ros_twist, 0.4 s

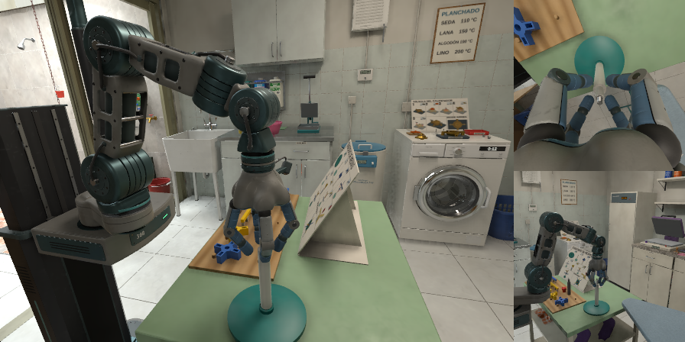R 553 -105 179, 0 0 -100, 41 -91 0, 37, tips 0 -28 156, 29 0 157, 0 27 157, -27 0 156. Base. Camera 676 -520 471, -28 91 -30, 96 28 -5

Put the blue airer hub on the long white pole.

twist: {linear: {x: -0.019, y: 0.022, z: 0.137}, angular: {x: 0.02, y: 0.01, z: -0.34}}
gripper: {position: 0.052}
thumb: {thumb_x: 0.000, thumb_y: -0.012, thumb_z: 0.001}
index: {index_x: 0.015, index_y: 0.000, index_z: 0.001}
middle: {middle_x: 0.000, middle_y: 0.019, middle_z: 0.001}
ring: {ring_x: -0.014, ring_y: 0.000, ring_z: 0.001}
cmd_vel: {linear: {x: 0.000, y: 0.000}, angular: {z: 0.000}}
